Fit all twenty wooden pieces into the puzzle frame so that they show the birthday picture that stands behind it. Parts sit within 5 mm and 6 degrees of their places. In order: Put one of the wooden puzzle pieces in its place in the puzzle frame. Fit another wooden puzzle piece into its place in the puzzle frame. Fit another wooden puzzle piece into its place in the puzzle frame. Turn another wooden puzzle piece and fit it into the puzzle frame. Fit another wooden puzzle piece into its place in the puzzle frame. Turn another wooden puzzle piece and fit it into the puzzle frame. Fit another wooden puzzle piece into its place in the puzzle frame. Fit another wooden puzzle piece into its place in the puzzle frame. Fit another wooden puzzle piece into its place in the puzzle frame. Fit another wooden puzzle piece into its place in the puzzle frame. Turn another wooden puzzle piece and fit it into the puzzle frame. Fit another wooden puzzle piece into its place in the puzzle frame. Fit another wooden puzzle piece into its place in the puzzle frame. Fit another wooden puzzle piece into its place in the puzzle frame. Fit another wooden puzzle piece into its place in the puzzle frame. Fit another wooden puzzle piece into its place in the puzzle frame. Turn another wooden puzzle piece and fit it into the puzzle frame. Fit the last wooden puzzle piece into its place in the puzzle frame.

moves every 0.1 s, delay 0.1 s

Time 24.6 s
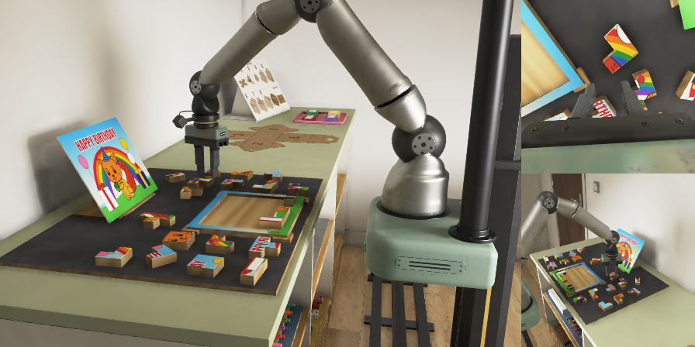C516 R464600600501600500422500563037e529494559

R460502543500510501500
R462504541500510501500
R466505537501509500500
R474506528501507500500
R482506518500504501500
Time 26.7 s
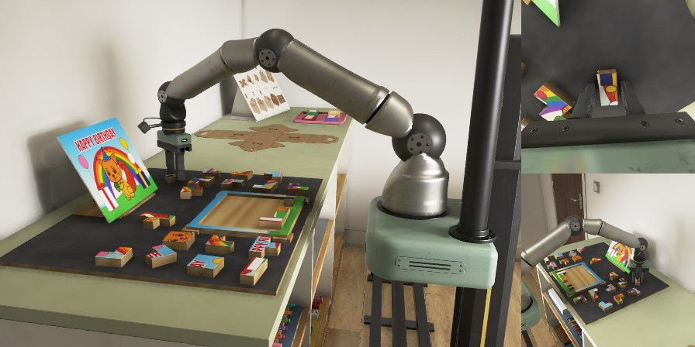C516 R442609623500600500436500577024e511519574

hold
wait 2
R500493500
R501485500
R506479496500495500500
R512479491500489500500
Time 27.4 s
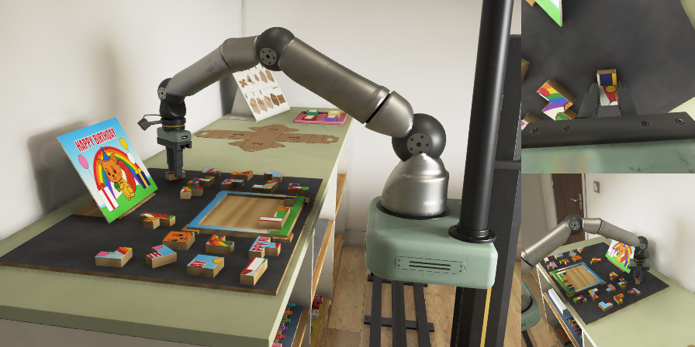C516 R443605623500600500436500576024e513515573

R523483483500479500500
R534489476500469500500
R543494470500461500500
R548498466500456499500
R550500465500454499500
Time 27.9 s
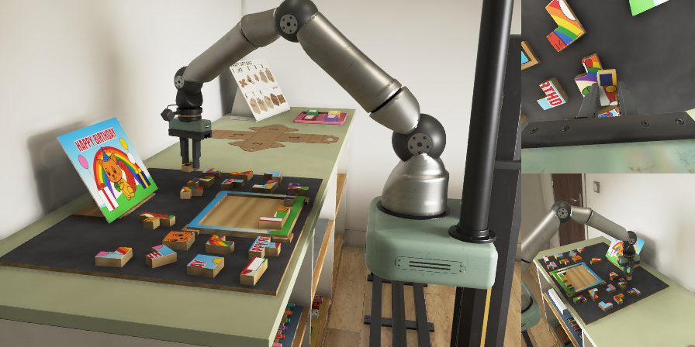C516 R460599611499600500405499532024e529495567

R550500465499453499500
R551500465499453499500
R551500464500453499500
R550500464500453499500
R549501465499454499500
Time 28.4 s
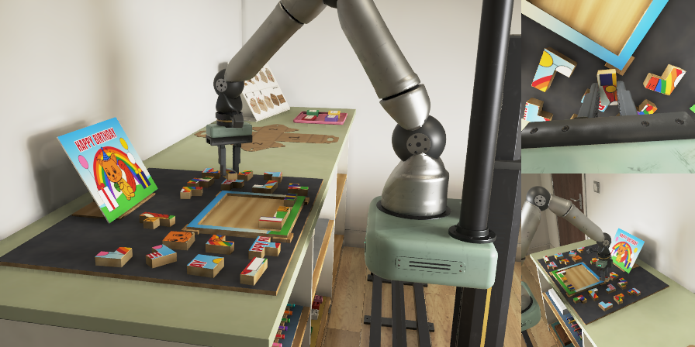C516 R488599591499600501416500445024e552479562

R547503467499456499500
R543505470500460500500
R533506477500470500500
R522506485500480499500
R511505492500489499500
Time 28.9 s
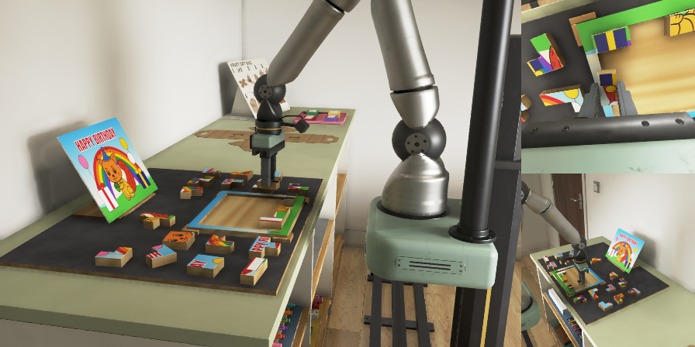C516 R510601576499600500472500404024e567474558

R504504497
hold
hold
hold
R500501500
R500503500500499500500
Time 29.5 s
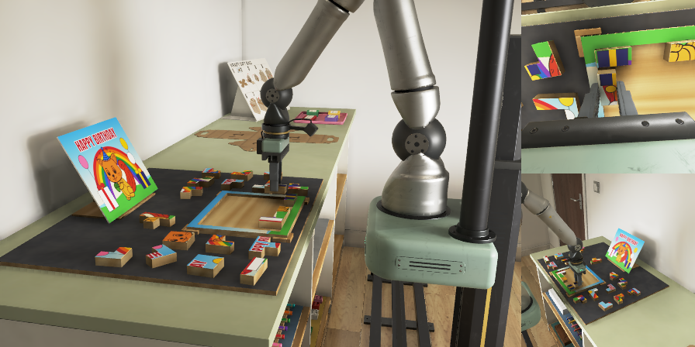C516 R512602574500600500478500402024e567474558

R500505500
R500506500
R501506500
R501506500
R501506500
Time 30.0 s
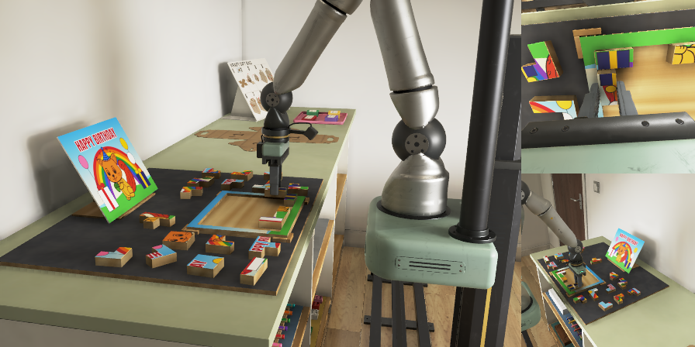C516 R512605574500600500479500402024e564474559

R500505500
R500505501
R500504502
R500502501
R500501500
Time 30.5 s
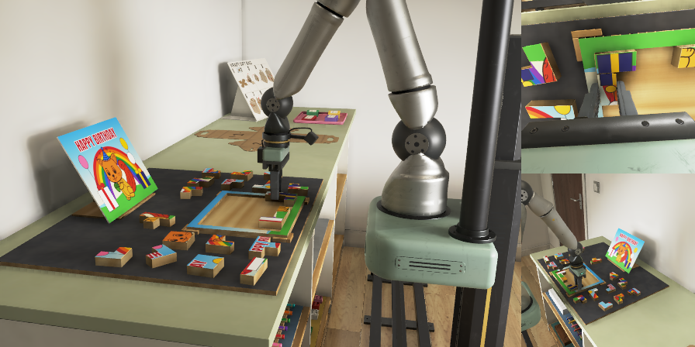C516 R512608575500600500479500402024e562475560

hold
hold
R500500500500500500510
R500500500500500500506
hold
hold
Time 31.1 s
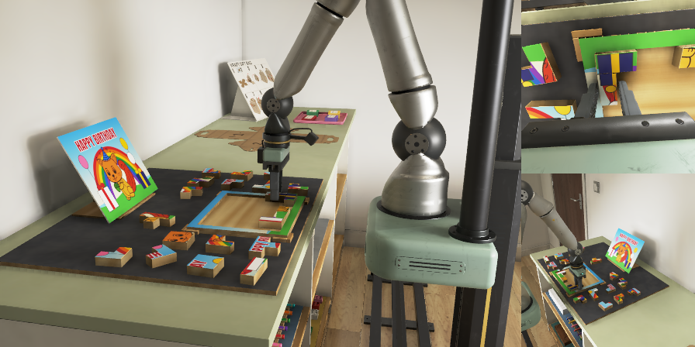C516 R512608575500600500479500402030e562475559

R500497500
R500492500
R497487502
R493484505
R484486510500501500500
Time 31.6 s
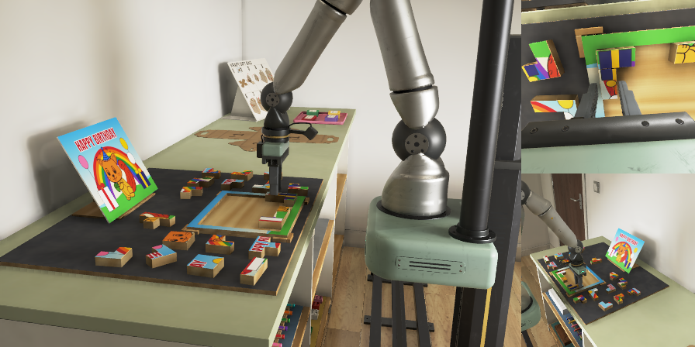C516 R511603576500600500479500402030e566474558

R473490517
R464495523499501500533
R458498527
R454500529500501500500
R452501530
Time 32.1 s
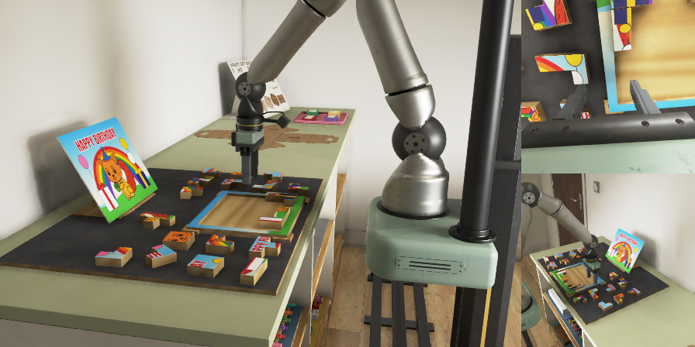C516 R491600588500600499477499403063e553480565

R453501530501501500500
R453501530e469522520
R455502528500501500500
R458504527
R464506522500501501500
